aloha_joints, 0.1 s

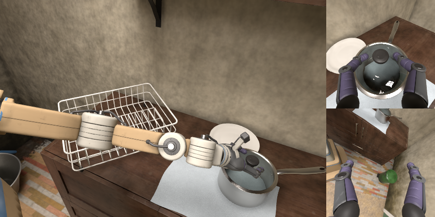R joints 72 123 -67 123 -38 40 135, 288 -441 281, 58 55 -60, 81 -44 38, 126, tips 0 -74 146, 0 74 147. L joints 64 0 -54 42 -2 -47 148, 726 134 143, 85 5 -52, 7 -100 1, 59, tips 0 38 146, 0 -38 147. Torso joints 492. Camera 305 -191 689, 27 74 -62, 94 -33 3
[1.111, -0.001, -0.947, 0.738, -0.033, -0.820, 2.583, 0.47, 0.000, 0.038, 0.146, 0.000, -0.038, 0.147, 1.249, 2.155, -1.165, 2.152, -0.662, 0.701, 2.359, 1.00, 0.000, -0.074, 0.146, 0.000, 0.074, 0.147, 0.492]

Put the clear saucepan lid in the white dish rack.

[1.113, -0.005, -0.948, 0.730, -0.032, -0.816, 2.583, 0.36, 0.000, 0.029, 0.146, 0.000, -0.029, 0.147, 1.249, 2.155, -1.165, 2.152, -0.662, 0.701, 2.359, 1.00, 0.000, -0.074, 0.146, 0.000, 0.074, 0.147, 0.492]
